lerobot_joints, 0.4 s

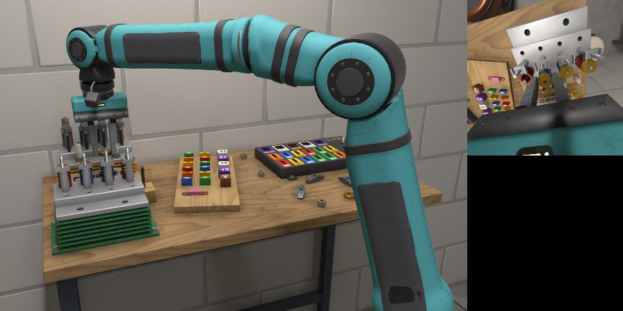R joints -32 11 82 0 87 41, 662 380 179, -1 0 -100, 15 99 0, 28. Base. Camera -335 613 531, 82 -46 -35, -49 -87 0
{"j1.pos": -32.3, "j2.pos": 11.1, "j3.pos": 82.4, "j4.pos": 0.1, "j5.pos": 86.6, "j6.pos": 40.8, "grip.pos": 25, "forward.pos": 0.0, "left.pos": 0.0, "turn_left.pos": 0.0}

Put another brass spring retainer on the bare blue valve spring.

{"j1.pos": -32.2, "j2.pos": 11.1, "j3.pos": 84.7, "j4.pos": 0.1, "j5.pos": 84.4, "j6.pos": 40.7, "grip.pos": 0, "forward.pos": -0.2, "left.pos": 0.1, "turn_left.pos": 0.0}
